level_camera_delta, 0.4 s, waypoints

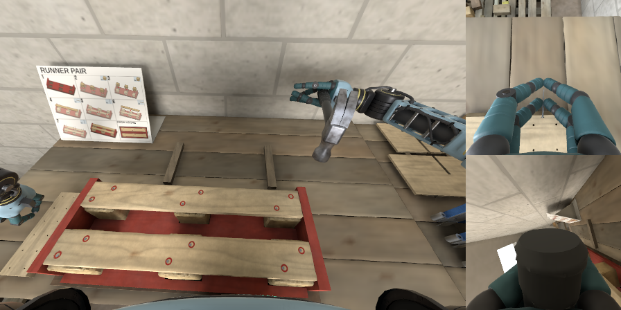R 206 268 481, -93 0 36, -11 96 -27, 0, tips 18 24 126, 19 35 141, -19 10 140, -19 -10 140. L -628 500 193, -48 88 4, 7 0 100, 0, tips 19 7 131, 19 -7 131, -19 -8 131, -19 8 131. Base. Head 0 50. Camera 519, 0 77 64, 100 0 0

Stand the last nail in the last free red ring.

R501496503492500501500t500532464i500444486m499491497r500500500 L500501502500500500500t500499500i500501499m500502499r500498499 B500500500 E500500
